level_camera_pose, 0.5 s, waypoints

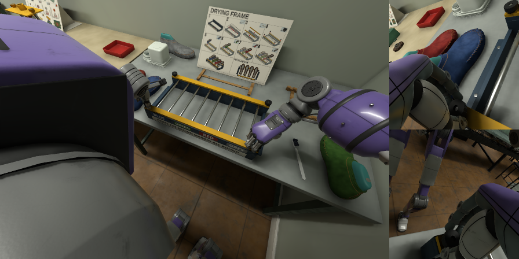R 220 450 219, 0 100 0, -93 0 -38, 23, tips 15 25 125, 24 63 126, 6 64 125, -10 40 66. L -206 450 422, 0 100 0, 47 0 -88, 21, tips 15 -27 125, 24 -64 125, 7 -63 126, -10 -40 64. Base. Head 40 57. Camera 540, 0 84 54, 100 0 0
R555612305500600500407500462023t500500500i500500500m500500500r500500500 L449612356500600500547500412021t500500500i500500500m500500500r500500500 B500500500 E500500

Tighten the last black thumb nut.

R555612305500600500400500497006t501508498i499493498m500495499r500500498 L449613356500600500516500401005t501486496i499506498m499505498r500500497 B501500500
